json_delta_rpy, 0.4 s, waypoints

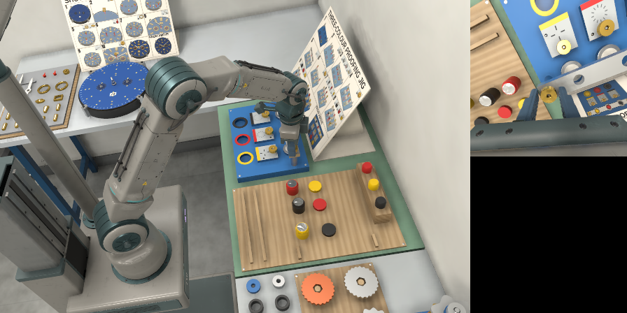R 516 243 96, 0 0 -100, 32 95 0, 33. Base. Camera 400 -576 1037, -4 66 -75, 99 -10 -14

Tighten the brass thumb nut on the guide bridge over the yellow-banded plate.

{"arm": {"position": {"x": 0.2, "y": -0.3, "z": -0.6}, "rotation": {"roll": 0.0, "pitch": -0.1, "yaw": -2.4}}}
